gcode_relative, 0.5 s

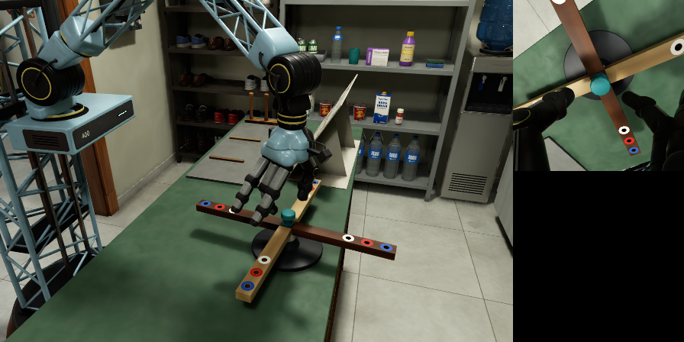R 795 -226 136, -1 0 -100, -63 -78 0, 67, tips 0 -46 176, 30 119 162, 0 44 178, -30 121 160. Base. Camera 883 -958 574, -19 87 -45, 98 21 0

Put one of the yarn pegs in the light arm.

G91 G1 X-16.1 Y95.9 Z39.9 A-0.1 B-0.5 C7.3 S70.2
M100 (index) 0.0 2.5 -0.9
